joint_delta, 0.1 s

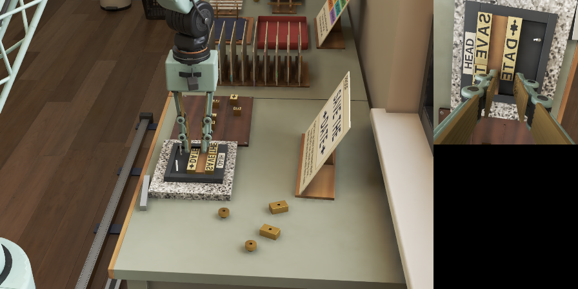R joints 32 32 117 0 31 144, 593 -352 59, 0 0 -100, -7 100 0, 29. Torso joints 54. Base. Camera -830 -664 923, 84 15 -51, 17 -99 -2

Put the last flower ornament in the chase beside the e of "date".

R499492497499510501500 B500500500
